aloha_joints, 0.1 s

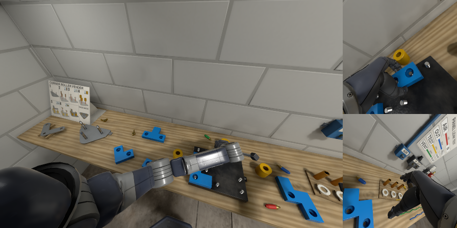R joints 105 42 -66 106 31 -63 7, 411 -567 201, 23 -25 -94, 83 -46 32, 96, tips 15 -12 123, 21 106 124, 4 106 125, -13 107 122, -28 104 102. L joints -29 48 -39 54 -5 -75 64, 530 -165 56, 0 -2 -100, -100 0 0, 47, tips 15 -15 124, 24 -78 126, 6 -78 125, -10 -43 56, -22 -42 51. Torso joints 667. Base. Head 17 42. Camera 114 21 685, 71 21 -67, 29 -96 0
[-0.509, 0.834, -0.676, 0.942, -0.079, -1.304, 1.109, 0.49, 0.015, -0.015, 0.124, 0.024, -0.078, 0.126, 0.006, -0.078, 0.125, -0.010, -0.043, 0.056, -0.022, -0.042, 0.051, 1.826, 0.734, -1.156, 1.855, 0.540, -1.098, 0.123, 1.00, 0.015, -0.012, 0.123, 0.021, 0.106, 0.124, 0.004, 0.106, 0.125, -0.013, 0.107, 0.122, -0.028, 0.104, 0.102, 0.667, 0.000, 0.000, 0.000, 0.289, 0.728]

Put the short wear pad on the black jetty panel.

[-0.511, 0.830, -0.677, 0.936, -0.082, -1.296, 1.114, 0.34, 0.016, -0.039, 0.119, 0.023, -0.065, 0.124, 0.006, -0.066, 0.122, -0.010, -0.043, 0.056, -0.022, -0.041, 0.051, 1.827, 0.734, -1.156, 1.855, 0.540, -1.098, 0.122, 1.00, 0.015, -0.012, 0.123, 0.021, 0.106, 0.124, 0.004, 0.106, 0.125, -0.013, 0.107, 0.122, -0.028, 0.104, 0.102, 0.667, 0.000, 0.000, 0.000, 0.289, 0.728]
